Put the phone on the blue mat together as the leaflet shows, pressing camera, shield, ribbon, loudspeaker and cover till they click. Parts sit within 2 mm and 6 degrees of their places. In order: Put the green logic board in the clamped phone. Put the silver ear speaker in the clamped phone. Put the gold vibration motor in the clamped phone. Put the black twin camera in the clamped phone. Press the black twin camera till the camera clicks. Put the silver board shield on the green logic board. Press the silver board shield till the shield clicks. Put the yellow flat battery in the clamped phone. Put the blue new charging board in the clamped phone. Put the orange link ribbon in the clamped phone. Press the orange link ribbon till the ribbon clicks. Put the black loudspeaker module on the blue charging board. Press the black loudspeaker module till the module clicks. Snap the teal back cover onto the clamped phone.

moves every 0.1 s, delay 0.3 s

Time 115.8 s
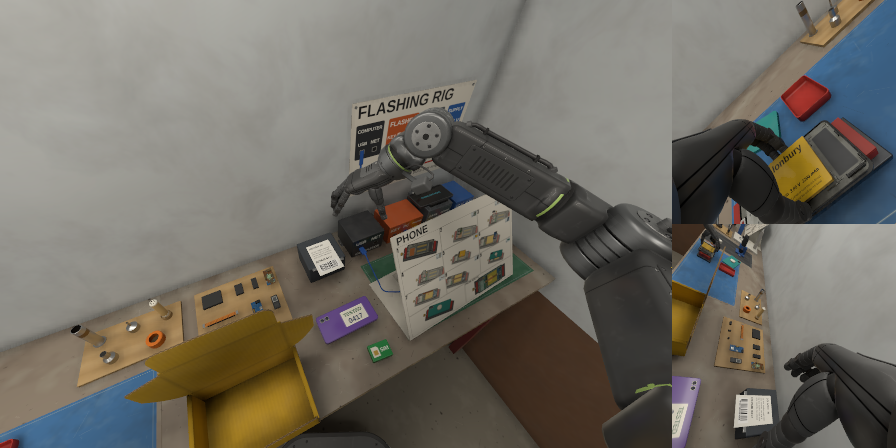C546 R511590345500600500401500515081t513490603i518589604m503590605r489590602l476588586e592565301 L327664210504600498543496410054t512494604i519428606m505428605r491464547l482465543e391574185

Lt500501500m500499500
Lt500501500i500498500m500498500
Lt500501500i500497500m500497500
Lt500502500i500496500m500496500
Lt500504500i500493500m500493500r500501503l500501503
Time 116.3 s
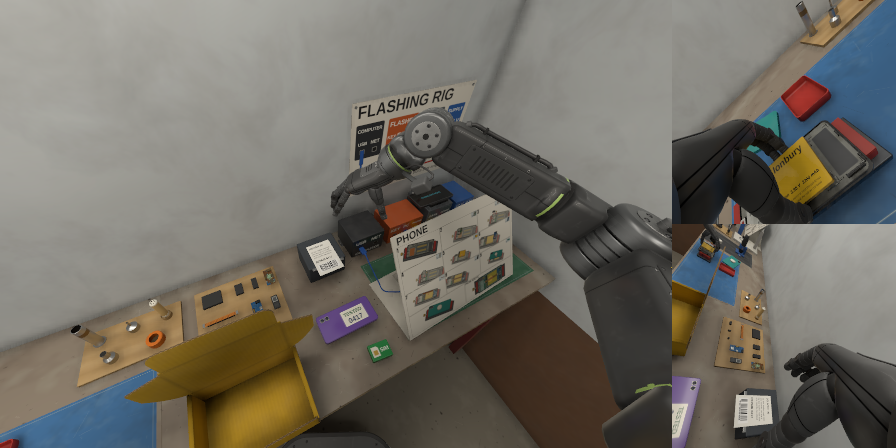C546 R511590345500600500401500515081t513490603i518589604m503590605r489590602l476588586e592565301 L327664210504600498543496410056t512497604i519428606m505428605r491464547l482465543e391574185

Lt500503500i500492500m500493500
Lt500501500i501491499m501493500r500502506l501502505
Li501490499m501493500r500500503l500500503
Li501490498r500500503l500500502
Li501489498r500500502l500500501
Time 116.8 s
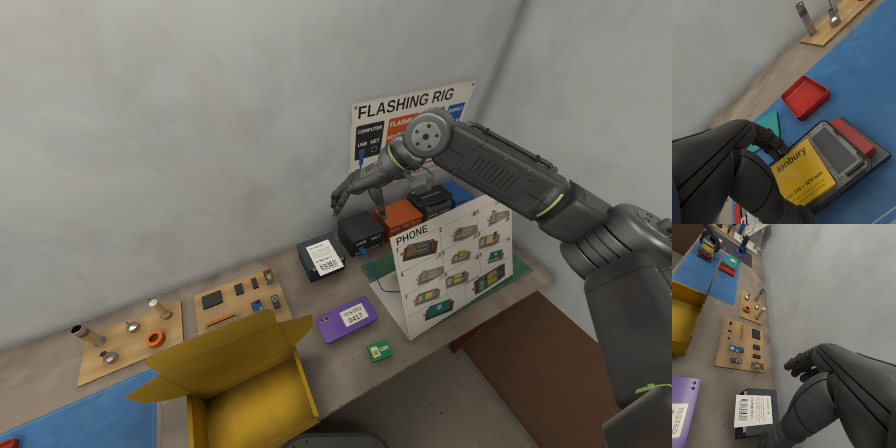C546 R511590345500600500401500515081t513490603i518589604m503590605r489590602l476588586e592565301 L327664210504600498543496410062t512500604i519426606m505424605r492465550l481466545e391574185

Li501489498m501494500l500500501
Li501488498m501493500
L500499502r500500501l500500501
L500497502i501487497
L500495503
L500494503i500492498r500501501l501500501
L501495500i499505501m500502500
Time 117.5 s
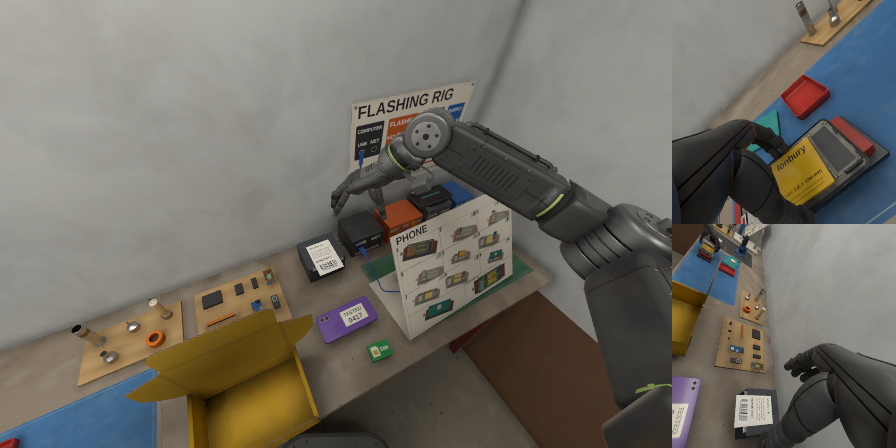C546 R511590345500600500401500515081t513490603i518589604m503590605r489590602l476588586e592565301 L327664210504600497543496410064t512500604i520424606m505422605r492466554l481466549e391573185

Li499508502m499505500
Li500507502l500501500
Li500504501
hold
hold
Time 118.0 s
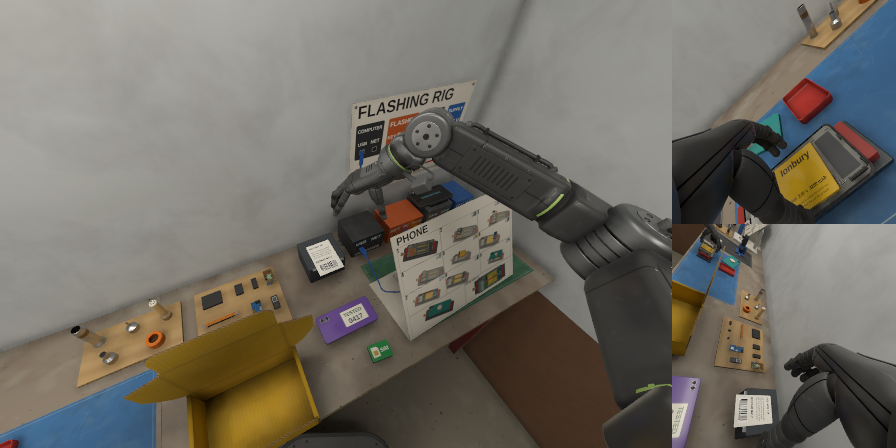C546 R511590345500600500401500515081t513490603i518589604m503590605r489590602l476588586e592565301 L328662210504600498543496410068t512500604i520419605m506420605r492467556l482467550e391572184

L503498505503500502500
L506497511506500505500
L508496515508500506500
L509496515508500506500
L506498510506500504500
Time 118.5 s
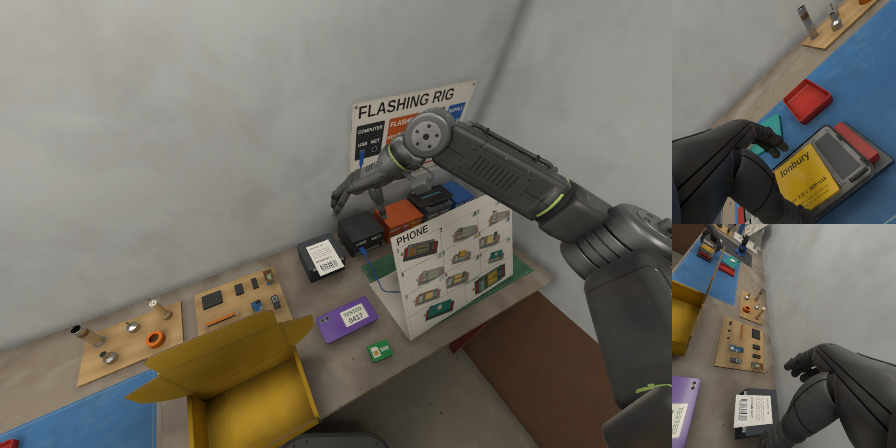C546 R511590345500600500401500515081t513490603i518589604m503590605r489590602l476588586e592565301 L328662212502600500543499410066t512500604i520422605m505421605r492467556l482467550e392572183

L504501505
L502503501
L501503500
hold
hold
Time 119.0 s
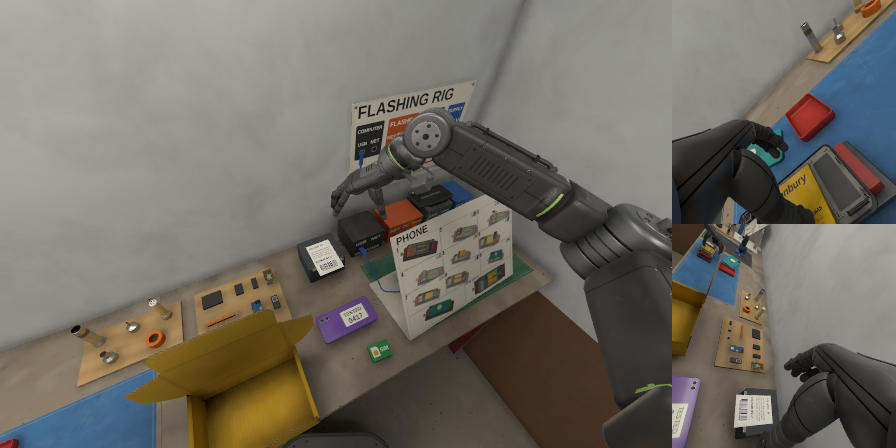C546 R511590345500600500401500515081t513490603i518589604m503590605r489590602l476588586e592565301 L330661216496600508543508410066t512500604i520422605m505421605r492467556l482467550e396574180

Lt501499500
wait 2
L501500499
hold
Lt501499501
hold
L501501500
hold
L500501500
L500500500500499501500t502499500
L499500500501498501500
L499500500501497501500
L499500500501497500500
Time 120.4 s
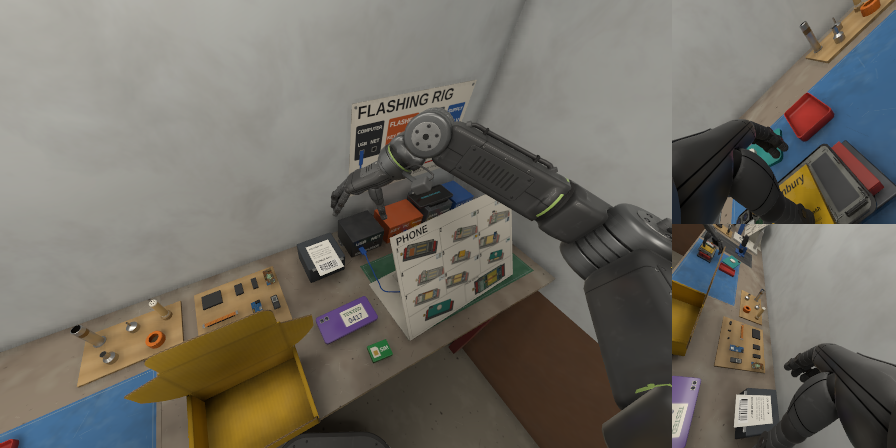C546 R511590345500600500401500515081t513490603i518589604m503590605r489590602l476588586e592565301 L330662216497600507543508410066t512500605i520422605m505421605r492467556l482467550e395574181

L499500501500497500500t501497500
L499500501500497500500
hold
hold
L501500499
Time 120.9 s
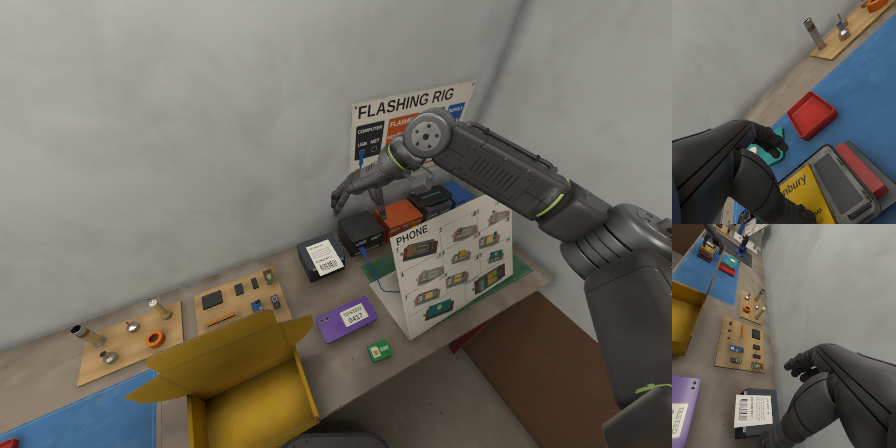C546 R511590345500600500401500515081t513490603i518589604m503590605r489590602l476588586e592565301 L329662217496600507546508412066t513501605i520422605m505421605r492467556l482467550e396574181

Lt500498500
hold
L501499499
L501497500
L500495500
L500493499t500501500
L501493499t499501500
L501494499
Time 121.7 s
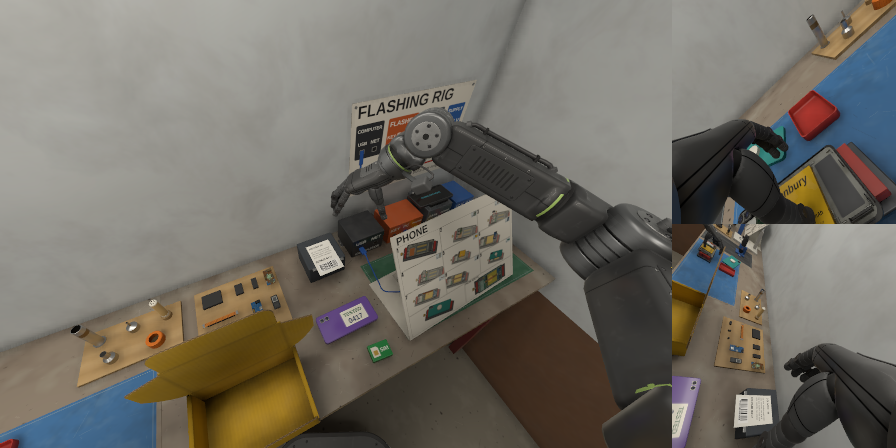C546 R511590345500600500401500515081t513490603i518589604m503590605r489590602l476588586e592565301 L329662217496600507548508412064t513498604i520422605m505421605r492467556l482467550e396573180

hold
Lt500501500
hold
hold
L504500496
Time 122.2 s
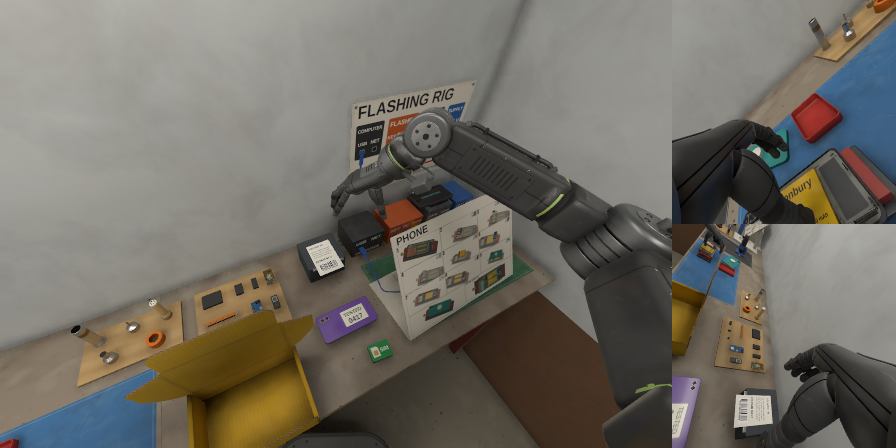C546 R511590345500600500401500515081t513490603i518589604m503590605r489590602l476588586e592565301 L329660217496600507548508412065t513499604i520422605m505421605r492467556l482467550e396572180

L506501492
L508501488
L508501487
L508503489
L506506492
L504508495
L502508497
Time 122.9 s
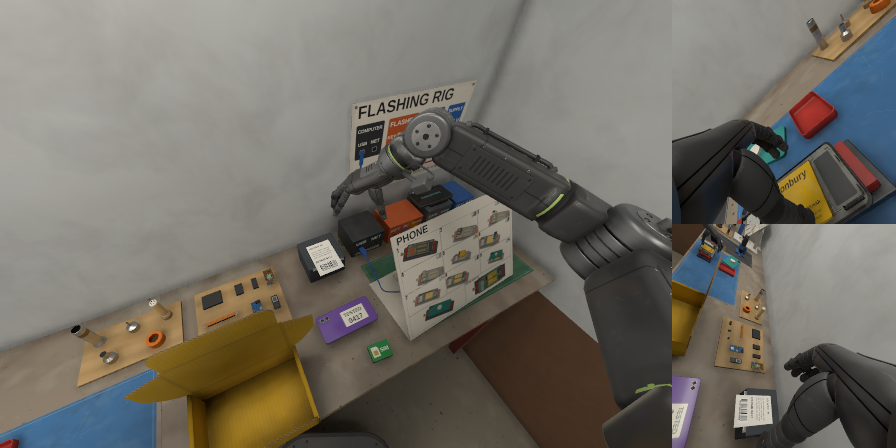C546 R511590345500600500401500515081t513490603i518589604m503590605r489590602l476588586e592565301 L331660214496600507548508412066t513500604i520422605m505421605r492467556l482467550e398572178

L501506499
L500503500
hold
L500499501
L500499501
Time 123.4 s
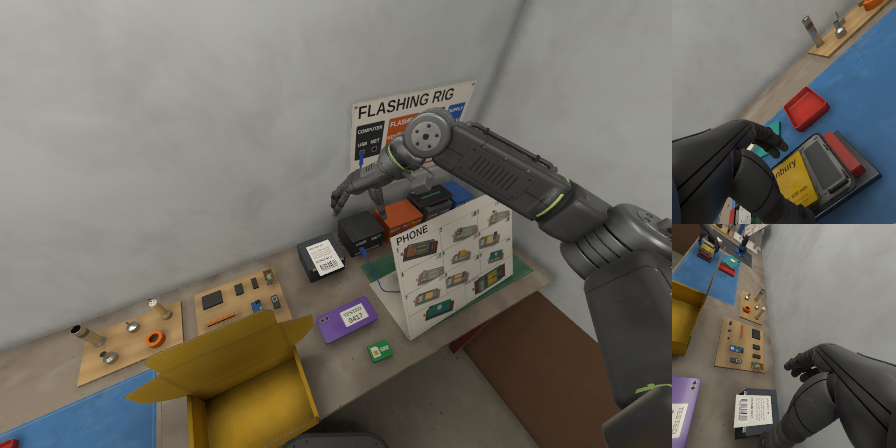C546 R511590345500600500401500515081t513490603i518589604m503590605r489590602l476588586e592565301 L332663212496600507548508412066t513500604i520422605m505421605r492467556l482467550e399575178

Lt500499500
L500500501
L500500501
hold
hold
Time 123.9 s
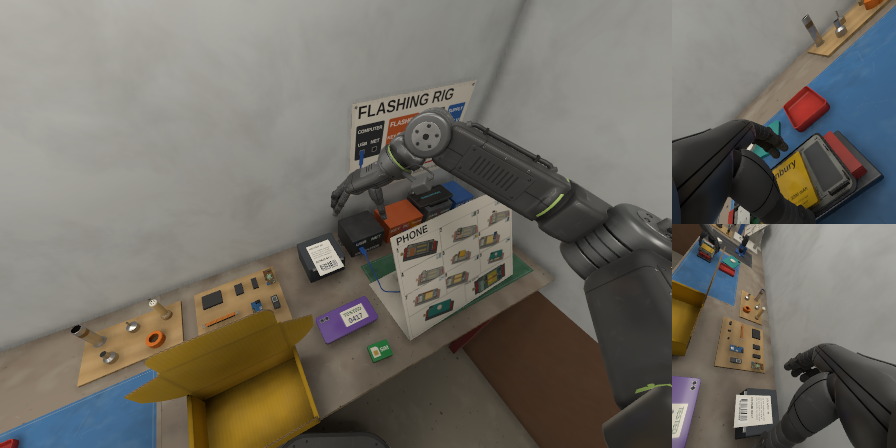C546 R511590345500600500401500515081t513490603i518589604m503590605r489590602l476588586e592565301 L332663213496600507548508412066t513500604i520422605m505421605r492467556l482467550e398575179

Lt500497501
hold
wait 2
Lt500497500
hold
Lt501496500
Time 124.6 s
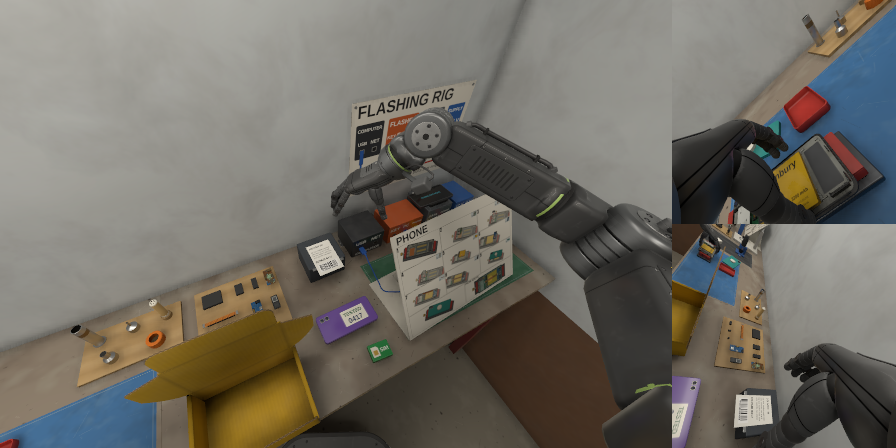C546 R511590345500600500401500515081t513490603i518589604m503590605r489590602l476588586e592565301 L331663213496600507548508412067t512501605i520422605m505421605r492467556l482467550e398575179

L500499500
L500498500
Lt500499500
L500499500
L500499500
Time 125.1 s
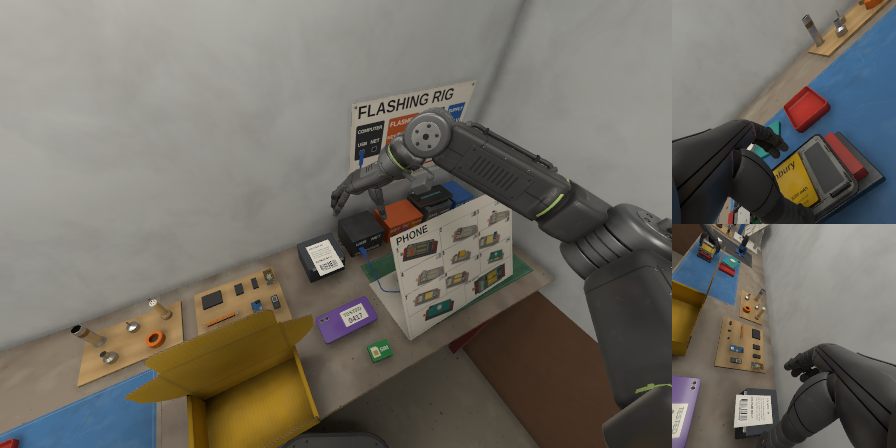C546 R511590345500600500401500515081t513490603i518589604m503590605r489590602l476588586e592565301 L331663213496600507548508412064t513498605i520422605m505421605r492467556l482467550e398575179

hold
L500499500t500500501
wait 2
Lt500499500
hold
R501499499 Lt499500499
R501494499e500495500 L501495500e501497500
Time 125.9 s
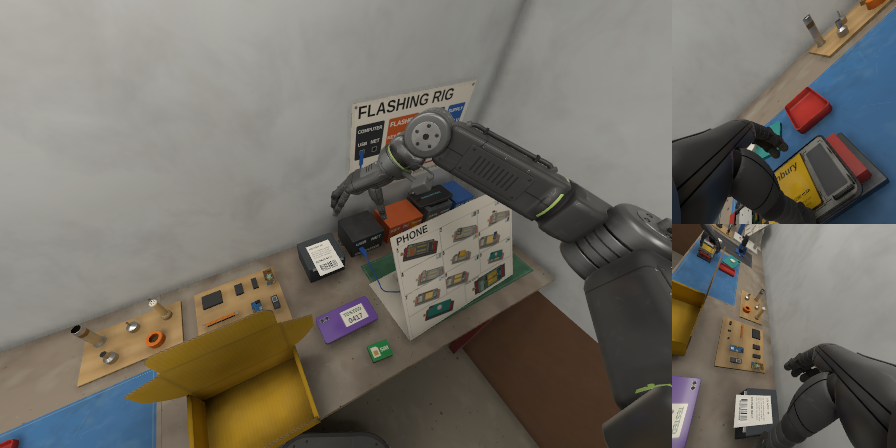C546 R511590345500600500401500515081t513490603i518589604m503590605r489590602l476588586e592565301 L331663213496600507548508412065t513499605i520422605m505421605r492467556l482467550e398575179

R501486499e500487500 L501486500e501488500
R501477499e500478500 L501477500e501479500
R501472499e500473500 L501471499e500473500
R502472499e500472500 L501472499e500473500
R502478499e500477500 L501477499e500478500
R501487499e501486500 L501486499e501487500
Le500494500
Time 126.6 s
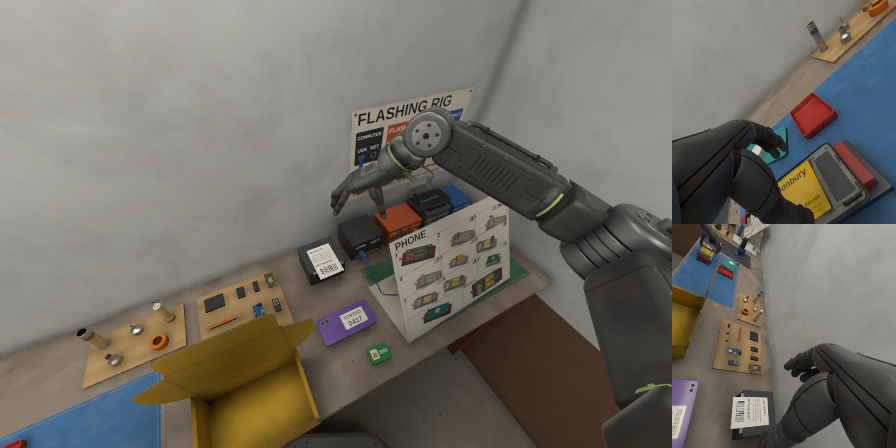C546 R511590345500600500401500515081t513490603i518589604m503590605r489590602l476588586e592565301 L331663213496600507548508412065t512499604i520422605m505421605r492467556l482467550e398575179

R501498499
hold
hold
Lt500501500m500501500
Lt500503500i498497500m499512498
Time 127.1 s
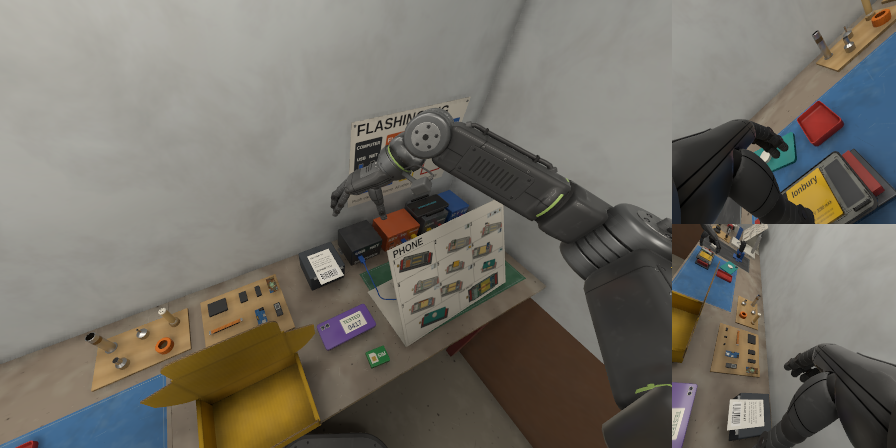C546 R511590345500600500401500515081t513490603i518589604m503590605r489590602l476588586e592565301 L331663213496600507548508412065t512499604i520422605m505421605r492467556l482467550e398575179

Lt500507500i495493500m499532484
Lt501509500i494491499m500537468
Lt501508499i495493498m501527465
hold
hold
Lm500501495
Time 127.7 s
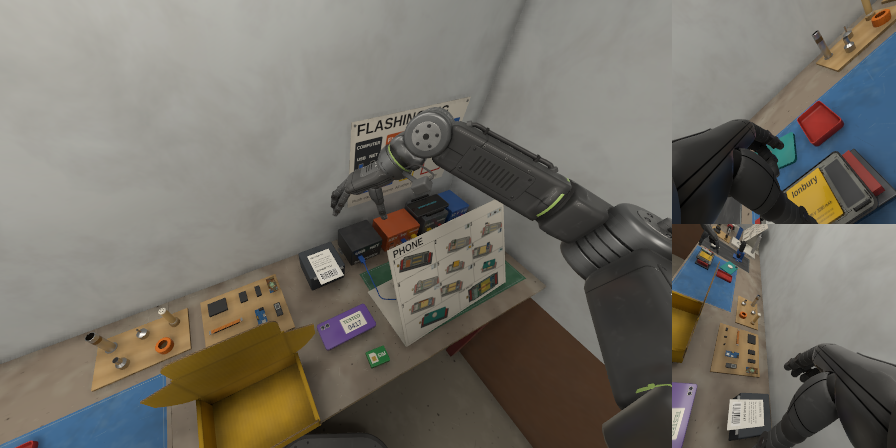C546 R511590345500600500401500515081t513490603i518589604m503590605r489590602l476588586e592564301 L331663213496600507548508412060t513508604i515413605m504458581r492467556l482467550e398575179

Lm500500496
L501496499t500495501i500506500
L501490500t500491500i500511494
L503481505500503500500t500489495i500512492
L506470515500509500500t500487488i500511487
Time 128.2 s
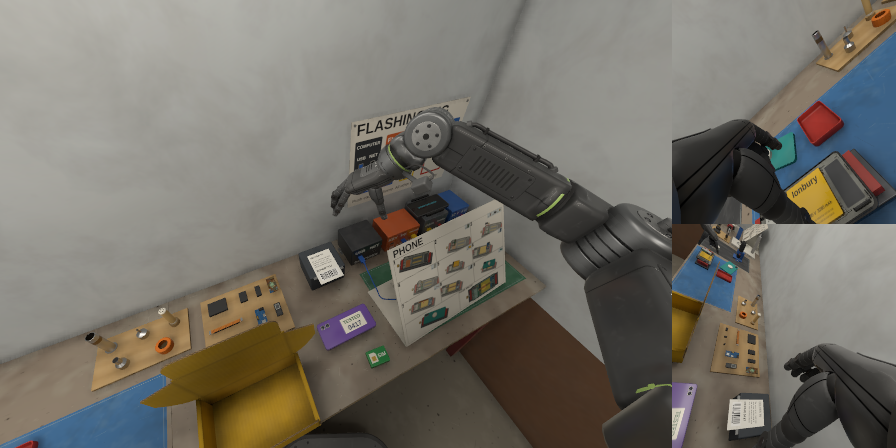C546 R511590345500600500401500515081t513490603i518589604m503590605r489590602l476588586e592564301 L331663213496600507548508412058t513509604i513414605m505464563r492467556l482467550e398575179

L511467529499518500500t499489487i500510491
L516471544498527500500t500489491i501510495
L520480555498534500500t501489496i501510499
L522485561498537500500t501490499i501511500
L522488563498538500500t501489500i500505500
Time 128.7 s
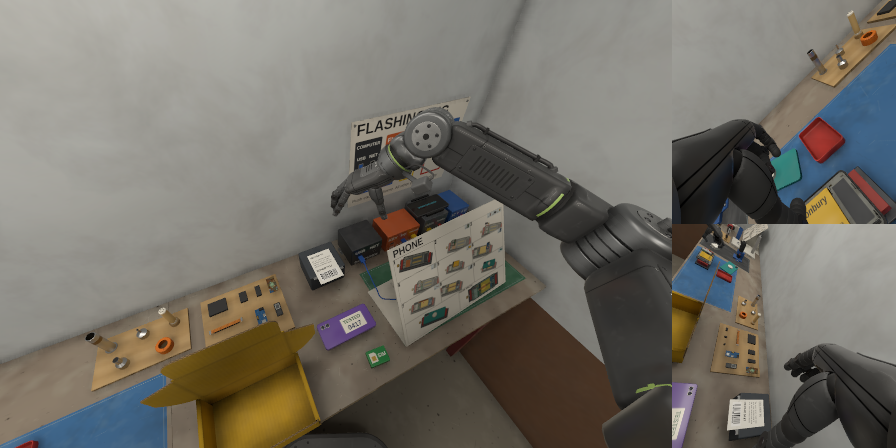C546 R511590345500600500401500515081t513490603i518589604m503590605r489590602l476588586e592564301 L334653221496600506532507406028t513490592i513435591m505464563r492467556l482467550e395565178

L522488563498538500500t500495500i500501500e472493534
L522489562498538500500t500498499i501506498m500500499r500499499l500500499e472496538
L523488561498538500500t499505500i500502500r500499500l501500500e473495542
L525488561497537500500t501500500e474496545
L527486560498537500500t501495499i501504499
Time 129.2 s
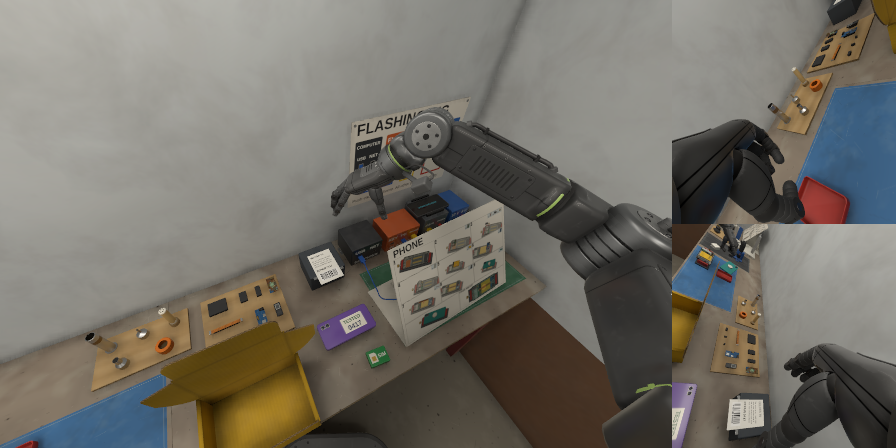C546 R511590345500600500401500515081t513490603i518589604m503590605r489590602l476588586e592564301 L343647247499600504479504402011t514478591i514444591m505464563r492466555l482467550e384560190

L532485559498537500500t502485494i503513493m500500498r500500498l500500498
L537482557499538500500t500498500i500499500m500500501r500501500l499500500
L543480555499538500500l500500501
L548478553500537500500r500500501
L552479551500537499500
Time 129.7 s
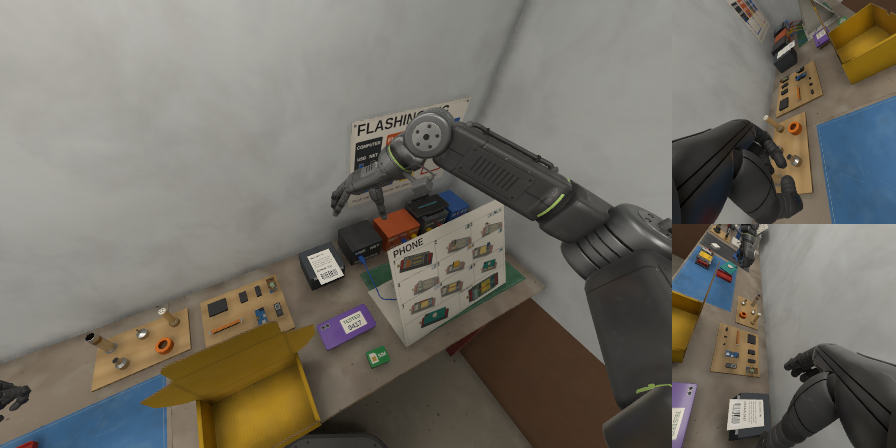C546 R512590344500600500401500515081t513490603i518589604m503590605r489590602l476588586e593564300 L352643270500600501435500424000t515471588i517454588m505464561r492466555l482467549e376558205

L556484548500537499500
L558493544500538499500
L560503540500537500500
L562513536500537500500
L564521533500537500500e509503572
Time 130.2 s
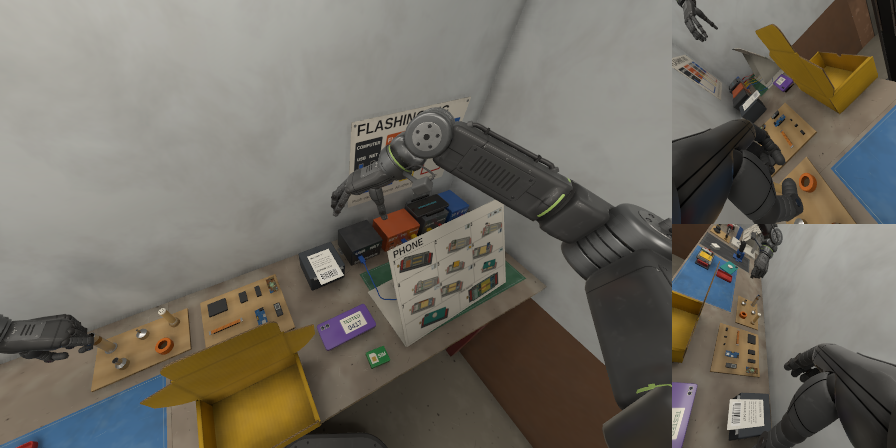C546 R512590344500600500401500515081t513490603i518589604m503590605r489590602l476588586e593564300 L375635294500600500403500474009t514476590i515445591m505464563r492466556l482467550e370556229

L566526530500537500500e516505575
L566527530501537500500e524507578
L565528529501537500500
L566529529501538499500
L566529529500538499500
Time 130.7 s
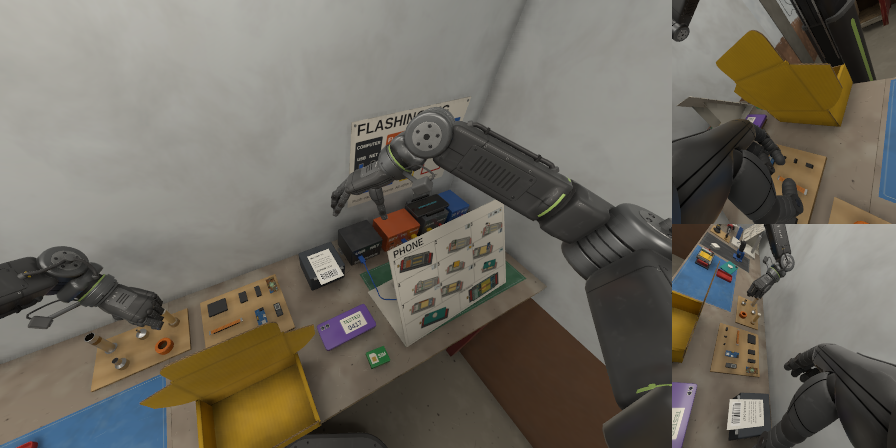C546 R511590344500600500401500515081t513490603i518589604m503590605r489590602l476588586e593564300 L401643309500600499404500528009t514476590i515445591m505464563r492466556l482467550e375557258

L567529529500537500500
L565532528501536500500
L563536527501535500500
L552542522501529500500
L534548514501519500500
